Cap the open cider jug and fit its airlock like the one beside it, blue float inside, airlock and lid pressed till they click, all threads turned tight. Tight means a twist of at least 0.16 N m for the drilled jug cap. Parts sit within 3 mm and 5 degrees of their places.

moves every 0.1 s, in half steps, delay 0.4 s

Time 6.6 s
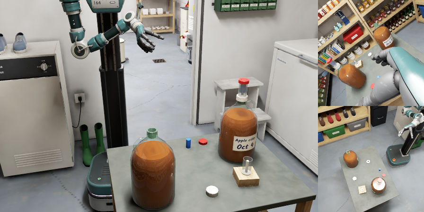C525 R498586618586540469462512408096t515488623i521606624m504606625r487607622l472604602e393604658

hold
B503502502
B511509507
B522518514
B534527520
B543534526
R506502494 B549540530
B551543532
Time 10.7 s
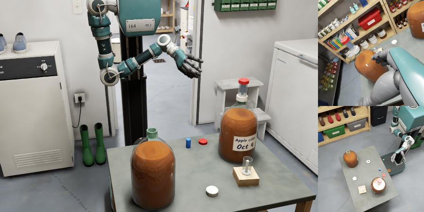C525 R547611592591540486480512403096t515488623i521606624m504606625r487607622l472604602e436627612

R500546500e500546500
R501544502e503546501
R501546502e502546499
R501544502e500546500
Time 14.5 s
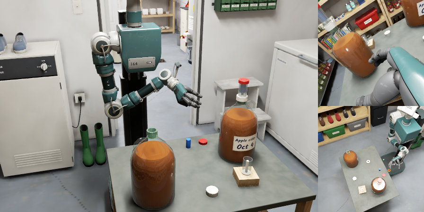C525 R548652590589541480477501403078t515500625i524593626m506593625r490540566l479539560e438671611

R503478478460508507500t500496499i500502499m500501500r500500501l500500501
R501476478460508507500e512496462
R502476480461510505500m500501500e511496471
R500474481461510505500t500497500e504498492
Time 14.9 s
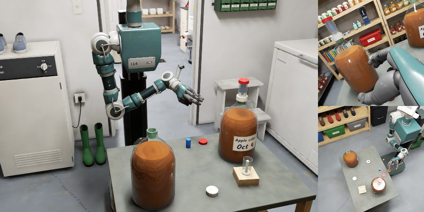C525 R549649585585539466474476407068t515507625i523589626m506590625r490540566l479539559e440671606

R499472485461510505500r500500499e499498498
R497472486461510505500e501498485
R497472486459510504500
R497470486461510503500
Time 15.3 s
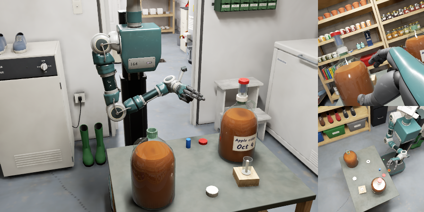C525 R549644580581531451470450419071t515504624i523590625m506590625r490540567l479539560e443670600

R496468489460510501500
R495468491460510501500e499498490
R493470492460512501500e497498492
R492470494462512500500
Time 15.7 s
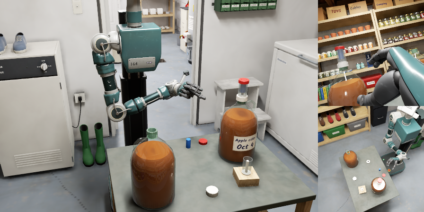C525 R548638576576519438467429437072t515503624i523590625m506590625r490540566l479539560e443670597

R492470496461512499500
R490470497461512499500
R489470499461512499500
R489470499461512499500
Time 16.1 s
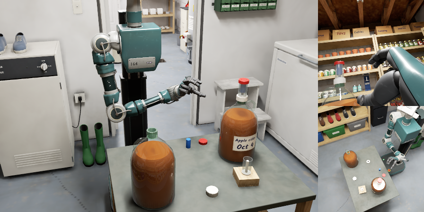C525 R546631574571502429464415461072t515503624i523590625m506590625r490540566l479539560e443669594

R488472502461512499500e504486456
R488474502461514499500
R487474505461514497500
R487474505461514497500
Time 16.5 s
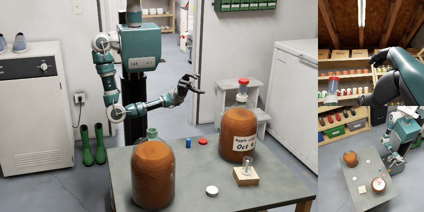C525 R544624573565482426461409488072t515503624i523590625m506590625r490540566l479539560e444667588

R486476507462514494500
R484478508462514494500
R482480508462514494500e498480458
R482480508462514494500e498478456
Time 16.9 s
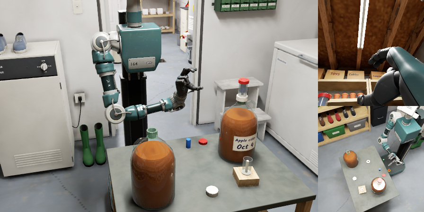C525 R541618574557461428460410516072t515503624i523590625m506590625r490540566l479539560e444665580

R482482508462514494500e499478460
R482484510462514494500e496480465
R481486511463514492500e496480465
R480488509463514490500e496478465
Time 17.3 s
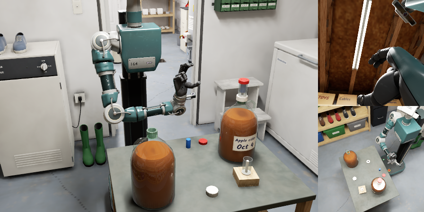C525 R538613575549441435460419543072t515503624i523590625m506590625r490540566l479539560e444662573

R480490509463516490500e496478465
R480490509463516492500e493476467
R480492509464516489500e493476467
R478494510464516489500
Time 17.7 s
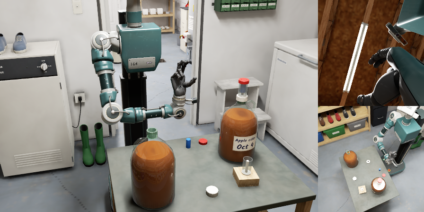C525 R533609577539424448461435566072t515503624i523590625m506590625r490540566l479539560e443658565

R480496509464516489500
R477498508464514487500
R477500508464514487500
R479502507464516487500
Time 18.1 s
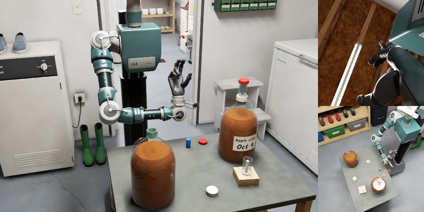C525 R529607579529411465466457583072t515503624i523590625m506590625r490540566l479539560e442653558

R479502507466516486500e488472470
R478504503465516485500
R478506503465516485500
R478506503465516485500
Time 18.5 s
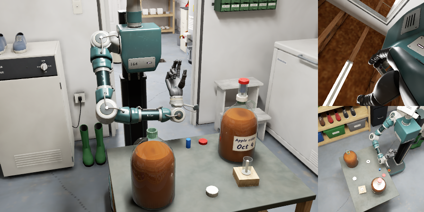C525 R524607581518403486473481594072t515503624i523590625m506590625r490540566l479539560e440649553

R478508503467514484500
R478510503466514482500
R479512501466514482500e483472476
R481512500466514482500e481470477
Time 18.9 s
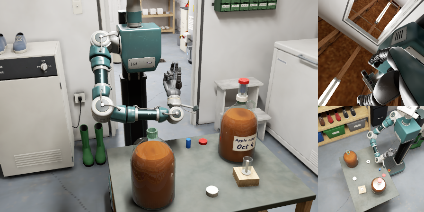C525 R519608583508401508484507598072t515503624i523590625m506590625r490540566l479539560e437643547

R481514500466514482500e480472479
R481516500466514482500e479474482
R482518498466514480500
R484518495466514480500
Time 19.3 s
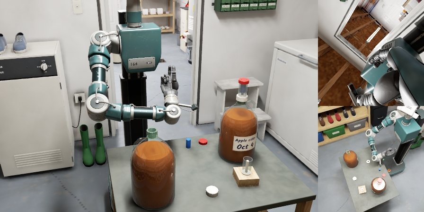C525 R514610584498405530496530595072t515503624i523590625m506590625r490540566l479539560e433639543

R484520495466512480500
R484522495466512482500
R485522494466512482500
R487522492468512479500
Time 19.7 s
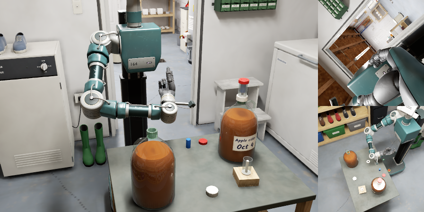C525 R510614584490415552510551585072t515503624i523590625m506590625r490540566l479539560e429633539

R488524489468510479500e477476489
R488528489466510480500
R489528487466510480500
R489528487466510480500
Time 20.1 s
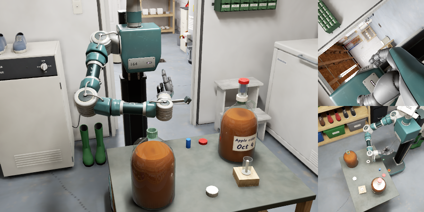C525 R506619583485431571525567570072t515503624i523590625m506590625r490540566l479539560e424630537

R490528484464508481500
R492530482464508481500
R493532479464508481500
R493534479466508482500e475480496
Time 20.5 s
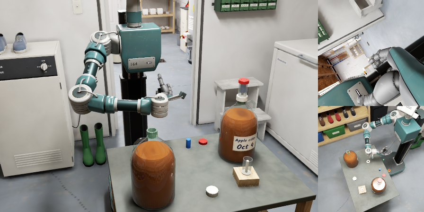C525 R503625581482452586540576551072t515503624i523590625m506590625r490540566l479539560e419625535

R494532477464506483500
R493534475464506483500
R495534472462506481500
R495534474464504483500
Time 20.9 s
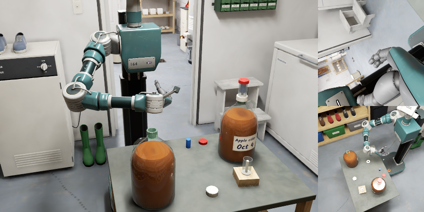C525 R501632577483477596553580529072t515503624i523590625m506590625r490540566l479539560e414622535

R498522482475502490500
hold
hold
hold
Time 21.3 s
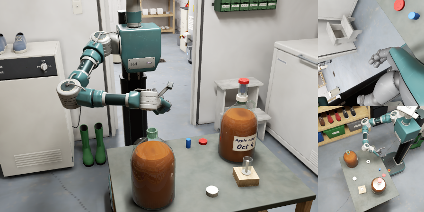C525 R500640571485503599563577507072t515503624i523590625m506590625r490540566l479539560e409619534

hold
hold
R502500506
hold
R502500506
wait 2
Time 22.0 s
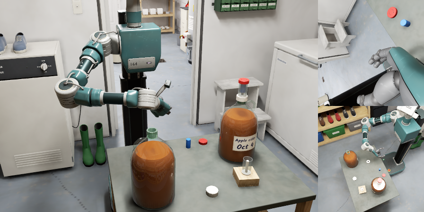C525 R500643569486511598566575501072t515503624i523590625m506590625r490540566l479539560e407618535

hold
R500512487485502494500
R499526473470502487500
R498534463462502483500
R496536463461502486500
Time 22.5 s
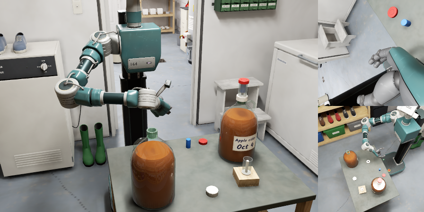C525 R500643570486511598566575501072t515503624i523590625m506590625r490540566l479539560e407618535

R497536461461502486500
R497536461461500486500e480488503
R498536458461500486500e482486502
R498536456460498488500
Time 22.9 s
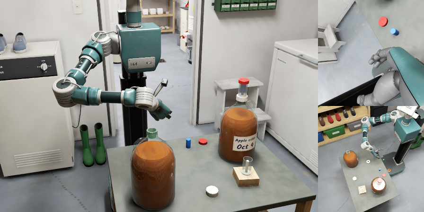C525 R500649564489530595572568487072t515503624i523590625m506590625r490540566l479539560e405617535

R498536456460498488500
R498536456460496488500
R498534456461496490500
R498534456461496490500
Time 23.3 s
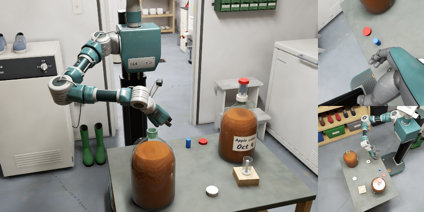C525 R499657555493555583578555470072t515503624i523590625m506590625r490540566l479539560e401615535

R498534456461494490500
R498534458461492490500
R499534460461490492500
R499532460459488493500
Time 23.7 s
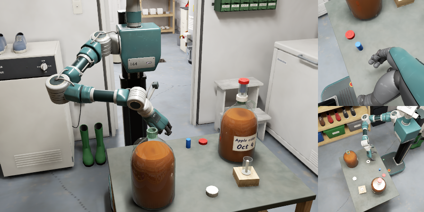C525 R499665545496576565582540459072t515503624i523590625m506590625r490540566l479539560e398614536

R498532463460488495500
R498534465462486494500
R500534470465484495500
R501534472465484495500
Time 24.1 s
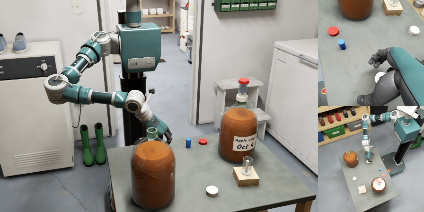C525 R498672535498590543587523456072t515503624i523590625m506590625r490540566l479539560e396614538

R502528480469484496500
R502524487476486498500
R501518491482490498500
R501514496487492498500
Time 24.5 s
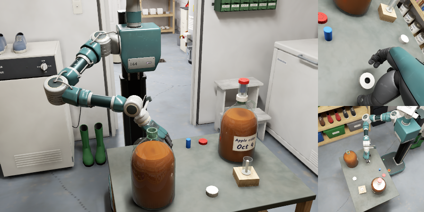C525 R498679527499598519592508461072t515503624i523590625m506590625r490540566l479539560e395616539

R499508498491494499500
hold
hold
hold
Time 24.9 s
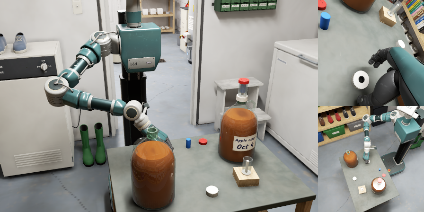C525 R498684523500600503595501468072t515503624i523590625m506590625r490540566l479539560e394618540

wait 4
R505506502t500505500i500494500m500495500
R507512502
R508520506t500505500i500494500m500495500
R506524506t500504500i500495500m500495500
R505528507t500504500i500495500m500495500
